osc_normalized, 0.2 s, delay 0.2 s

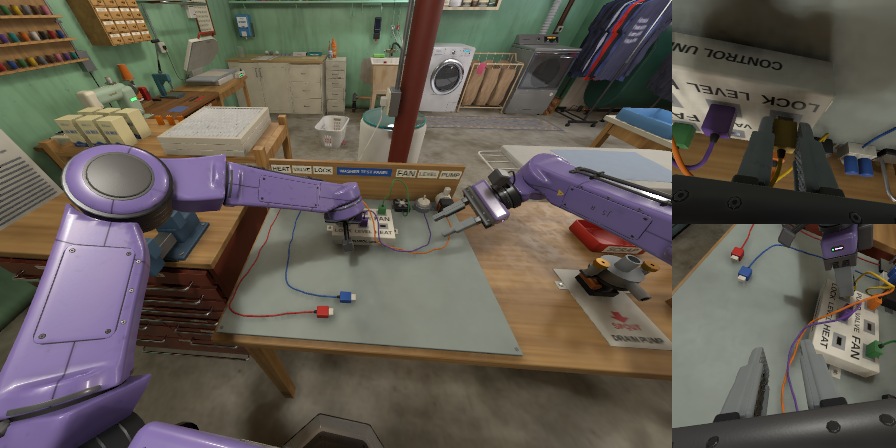R 562 -177 150, -16 77 -62, 82 46 35, 33. L 627 73 67, 59 6 -81, -9 100 0, 23. Base. Camera 130 14 525, 72 12 -69, 17 -99 0

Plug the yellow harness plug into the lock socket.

[0.000, 0.000, 0.000, 0.000, 0.000, 0.000, 0.30, -0.001, 0.002, -0.031, 0.000, 0.000, 0.000, 1.00, 0.000, 0.000, 0.000]
